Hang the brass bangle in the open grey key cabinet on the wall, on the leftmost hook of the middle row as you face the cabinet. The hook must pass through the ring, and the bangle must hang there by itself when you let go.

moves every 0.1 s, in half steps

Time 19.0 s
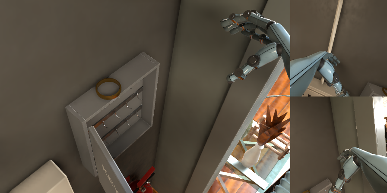C553 R550602360424563517505479598108t516523626i525655627m507655627r489656622l472656603e620646333 L447618283529559575593499464108t516477626i525345627m507345627r489344622l472344603e439641188

hold
Ri499500500m500498500
Ri497500500m499478502r500488503l500497502
Ri494500500m498444491r499453501l502470515
Ri493500500m500428471r500421477l507429508
Rm502442455r502427450l509414472
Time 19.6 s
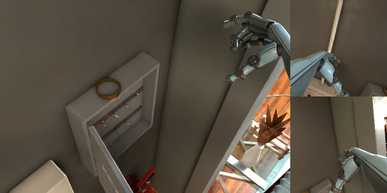C553 R550602360424563517505479598082t516523626i518655627m505586608r488587611l477600617e620646333 L447618283529559575593499464108t516477626i525345627m507345627r489344622l472344603e439641188

Ri497500500r502459453l504443448
Rr501489478l502479459
Rm500498495r501499496l500498480
Rr500499497
R498500499t500503501i500494500r500499495l501500495
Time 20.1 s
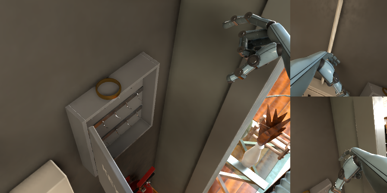C553 R550602360424563517505479598072t516523626i516655627m507569582r490563574l479561564e620646333 L447618283529559575593499464108t516477626i525345627m507345627r489344622l472344603e439641188

R483500501502496499500t500512500i500488500
R467502505505492495500t500511500i500488500
R452510507508488492500i500488500
R442518508511484491500t500510500i500488500
R433526510513480489500i500488500
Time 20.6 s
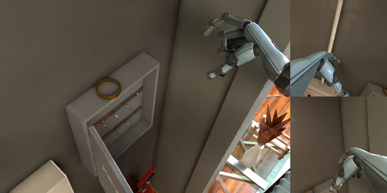C553 R538605362427566514493472596049t516537629i516634627m507569582r490563572l479561562e620645333 L447618283529559575593499464108t516477626i525345627m507345627r489344622l472344603e438641188

R430536513514476487500t500508499i500488500
R428542511516474488500t500506499i500488500
R429546509518474488500t500510500i500488500
R431546508518472488500t500512500i500488500
R434548506518472488500t500512500i500495500
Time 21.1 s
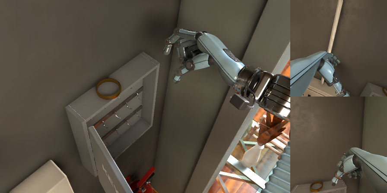C553 R520618365433574508466460585024t517552628i516615627m507570582r490563572l479561562e614654342 L447618283529559575593499464108t516477626i525345627m507345627r489344622l472344603e439641188

R434550504518472488500t500512499i500496500
R437550503517472490500t500512499
R439550504517474492500t499500500i500497500m500499499r500500499
R439552502519474493500t499500500i500496500m500499496r500500496l501500497
R443552503519474493500t499501500i500499500m500499500r500500499l501500500
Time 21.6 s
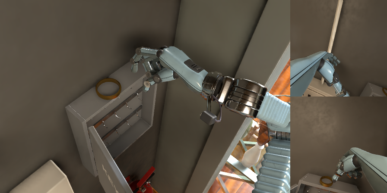C553 R503632365438579505443451566015t517559627i516611627m506569581r490563570l479561561e607667351 L447618283529559575593499464108t516477626i525345627m507345627r489344622l472344603e439641188

R447550504518476495500t499504500i500499500m501499498r500500498l501500499
R455548506516480496500t499504500i500499500m501499496r500500497l501500498
R463544506511484497500t499504499i500501500m500499500r500501501l501500502
R474534509506492500500
R483526508504496501500t499499500i500501500
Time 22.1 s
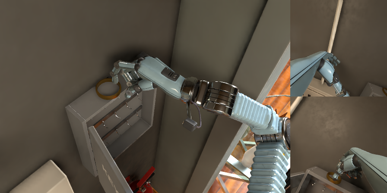C553 R492644367440580505433446551011t517563627i516612627m507569581r491563572l480561562e602678354 L447618284529559575593499464108t516477626i525345627m507345627r489344622l472344603e438641188

R493514504t499502500i500501500
hold
hold
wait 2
R496512507
R492524512
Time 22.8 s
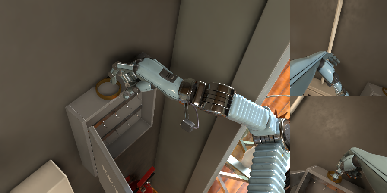C553 R491646368440580505433446550010t517564627i516613627m506569581r491563572l480561563e601680354 L447618283529559575593499464108t516477626i525345627m507345627r489344622l472344603e438641188

R492532512
R494536507
R498532501
R500522500
hold
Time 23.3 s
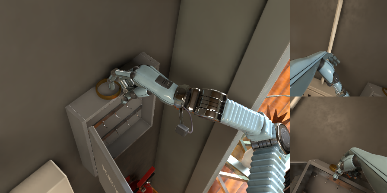C553 R490654370440580505433446550010t517564627i516613627m506569581r491563572l480561563e602686353 L447618283529559575593499464108t516477626i525345627m507345627r489344622l472344603e439641188

hold
hold
Rt499503499i500495500
hold
Rt499504499i500495500
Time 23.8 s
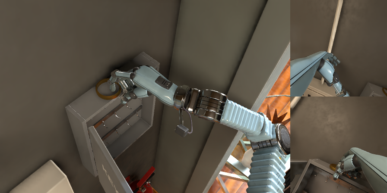C553 R490654370440580505433446551007t517566627i516609627m506569581r491563572l480561563e602686353 L447618283529559575593499464108t516477626i525345627m507345627r489344622l472344603e439641188

Rt499505502i500495500
Rt499505500i500495500
Rt499506499i500495500
Rt500503498i501495500m500501500
Ri501495500
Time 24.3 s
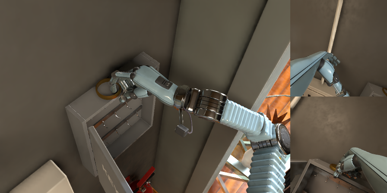C553 R490654370440580505433446551000t517571627i517604628m507569581r491563572l480561563e602686353 L447618283529559575593499464108t516477626i525345627m507345627r489344622l472344603e439641188

Ri501495500
Ri500495500
Ri500495500
Rt499497501i500495500m500501500
Rt498493501i500495500
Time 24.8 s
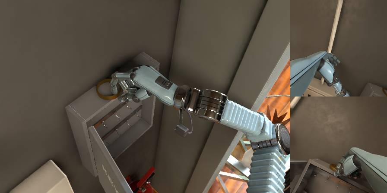C553 R490654370440580505433446551000t518573627i517600628m506568581r491563572l480561563e602686353 L447618283529559575593499464108t516477626i525345627m507345627r489344622l472344603e439641188

Ri501495500
Ri501494499
Rt499508498i500497499m500501500r500500499l500500499
Rt500513497i501494498m501500497r500500496l500500497
Rt500507499i500498500m500500501r500500499l501500500
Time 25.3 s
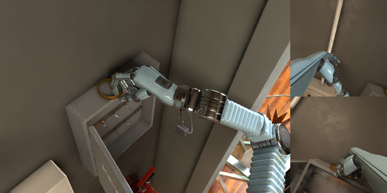C553 R490654370440580505433446551000t517576626i518595627m507570580r491563570l479561561e602686353 L447618283529559575593499464108t516477626i525345627m507345627r489344622l472344603e439641188

Rt499503499i500496499m500499500
Rt500506498i501492498m500498497r500500497l501500498
Rt500509496i502488496m500499496
Rt500509496m500499496l501500496
Rt500510497m500499496r499500496l501500497
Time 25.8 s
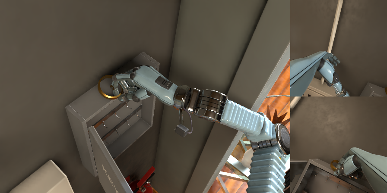C553 R490654370440580505433446551000t517576626i519592626m507570578r491563567l480561558e602686353 L447618283529559575593499464108t516477626i525345627m507345627r489344622l472344603e439641188

Rm500499496l501500497
Rm500499496r499500496l500500497
Rm500499496r500500496l500500497
hold
R503494497m500499496r500500496l500500497
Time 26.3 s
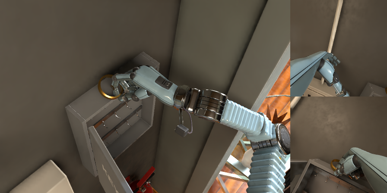C553 R490654370440580505433446551000t517576627i519592626m507572575r491562562l479561554e602686353 L447618283529559575593499464108t516477626i525345627m507345627r489344622l472344603e439641188

R506480493
R513470489500498500500m500499496r499501498l500501498
R526468482502494501500
R535480479508488500500m500500496r499502499l501501499
R541500480516480502500
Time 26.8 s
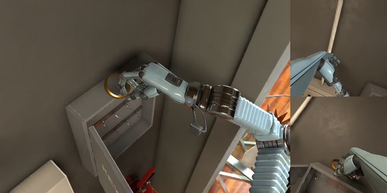C553 R496648366439579505430444543000t516577627i519592626m507572571r490563559l478563551e605684352 L447618283529559575593499464108t516477626i525345627m507345627r489344622l472344603e438641188

R542518485520474503500
R539532488524474505500m501498498r500502499
R534544489525474507500
R530556490526478510500
R523562492530482513500
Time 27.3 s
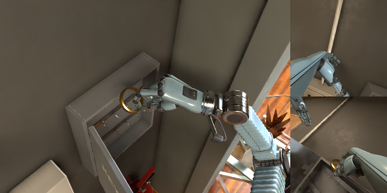C553 R506659363432573509428432513000t517576627i519592626m507572570r490565558l478563551e608707345 L447618283529559575593499464108t516477626i525345627m507345627r489344622l472344603e438641188

R515568492532484513500
R507574490532486511500
R499578487532490511500
R490580485532494511500
R484582483532496511500
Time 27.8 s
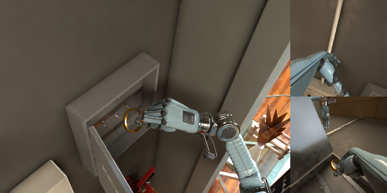C553 R505679361423559524437424484000t517576627i519592626m507572570r490565558l478563551e602733329 L447618283529559575593499464108t516477626i525345627m507345627r489344622l472344603e438641188

R478584483534498512500
R469582483534500512500
R463580483533502509500
R459576484533504507500
R456568488529506506500
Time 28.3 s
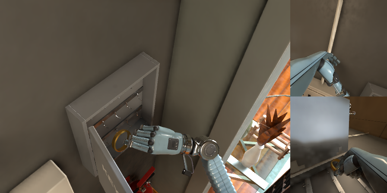C553 R496700357418540541444427461000t517576627i519592626m507572570r490565558l478563551e590750310 L447618283529559575593499464108t516477626i525345627m507345627r489344622l472344603e438641188

R457556492526506505500
R463540500518504503500
R471524508
R481514509502500501500
hold
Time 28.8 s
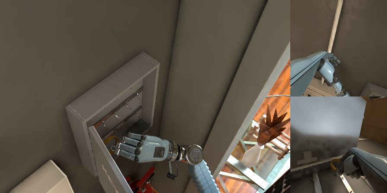C553 R487708358418533547445429455000t517576627i519592626m507572570r490565558l478563551e581754304 L447618284529559575593499464108t516477626i525345627m507345627r489344622l472344603e439641188

R499500502
hold
hold
R486500504501502498500
R473500509502504499500
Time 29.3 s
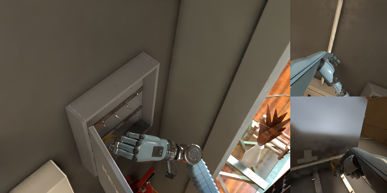C553 R485708359419534548444430455000t517576627i519592626m507572570r490565558l478563551e580754305 L447618283529559575593499464108t516477626i525345627m507345627r489344622l472344603e438641188

R468500512502504501500
R470500512502504501500
R473500515
R479500515500504500500
R483500516500504500500
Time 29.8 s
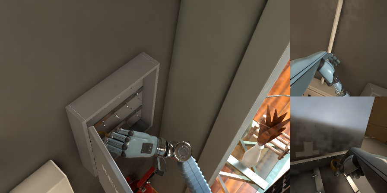C553 R478708363421533551443431456000t517576627i519592626m507572570r490565558l478563551e574753308 L447618283529559575593499464108t516477626i525345627m507345627r489344622l472344603e439641188

R486500515502504501500t502510496m500498498
R491504510
R497510503
R500512500
R502510501
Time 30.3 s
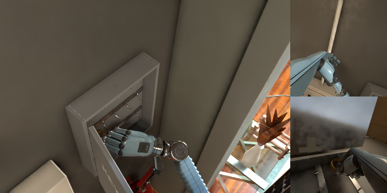C553 R476710365421532552443431456000t517577626i519592626m507571569r490565558l478563551e572753308 L447618283529559575593499464108t516477626i525345627m507345627r489344622l472344603e439641188

R500506500
R500502500
hold
hold
Rt500505498i500495499
Rt500499500i500499500m500500499l500500501
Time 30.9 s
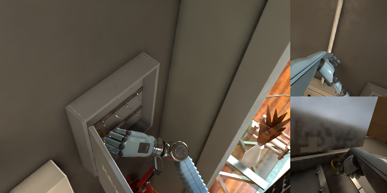C553 R476710365421532552442431456000t517576627i518592626m507571569r490565558l478563551e572753308 L447618283529559575593499464108t516477626i525345627m507345627r489344622l472344603e438641188

Rt500498499i500502500m500500499l500500501
Rt500496499i500504500m500500501l501500500
Rt500492500i499517500m500500502r500500502l501500502
Rt499482501i498521500m500499508r500498508l501498506
Rt499491501i498514500m500500507r500499505l501499504
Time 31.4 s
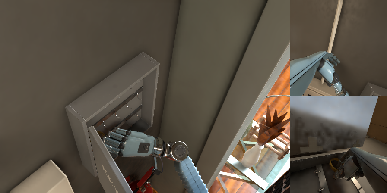C553 R476710365421532552442431456012t516562627i517611627m507570574r491564563l479561556e572753308 L447618283529559575593499464108t516477626i525345627m507345627r489344622l472344603e438641188

Rt499497501i499504500m500500506r500497506l502497505
Rt500506500m500499505r500498505l501499505
Ri500499501m500499504l501500505
Rm500499501r500500503
Rm500498501r500501502l501501502
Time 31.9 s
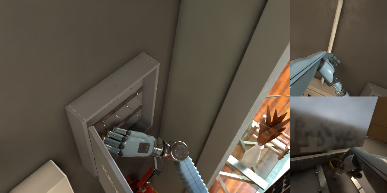C553 R476710365421532552442431456011t517564628i516612627m507571580r491562569l479560562e572753308 L447618283529559575593499464108t516477626i525345627m507345627r489344622l472344603e438641188

Rt499502499m500498501r500501502
hold
hold
Rm500499501
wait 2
R506500493
R514500485
R524500480
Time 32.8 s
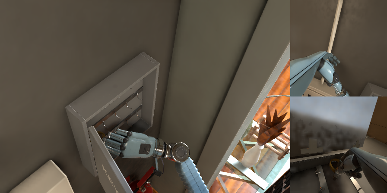C553 R478710364421533552442431457009t517565627i516612628m506570581r491563571l480561563e574754307 L447618283529559575593499464108t516477626i525345627m507345627r489344622l472344603e438641188

R534500474
R542500468
R552500465
R560498465
R564498466
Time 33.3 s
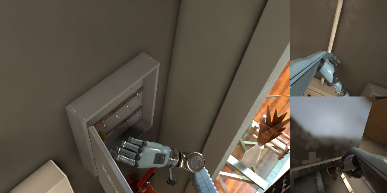C553 R490710355422533553442431457009t517565627i516612628m506570581r491563571l480561563e584755297 L447618283529559575593499464108t516477626i525345627m507345627r489344622l472344603e438641188

R558500473
R545500481
R528500489
hold
R502500501
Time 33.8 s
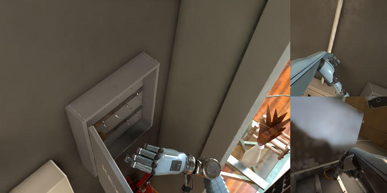C553 R501710351421533553442431457009t517565627i516612628m506570581r491563571l480561563e591755291 L447618283529559575593499464108t516477626i525345627m507345627r489344622l472344603e438641188

hold
hold
hold
hold
hold
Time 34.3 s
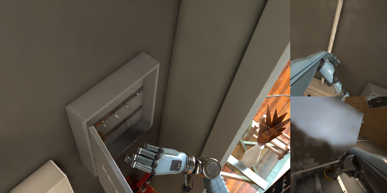C553 R501710351421532552442431456009t517565627i516612628m506570581r491563571l480561563e591755291 L447618283529559575593499464108t516477626i525345627m507345627r489344622l472344603e439641188

hold
hold
hold
hold
hold
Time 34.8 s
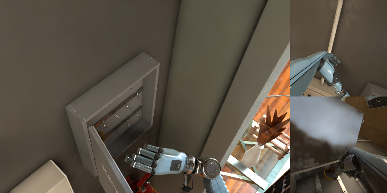C553 R500710351421532552442431456009t517565627i516612628m506570581r491563571l480561563e591755291 L447618283529559575593499464108t516477626i525345627m507345627r489344622l472344603e439641188

done
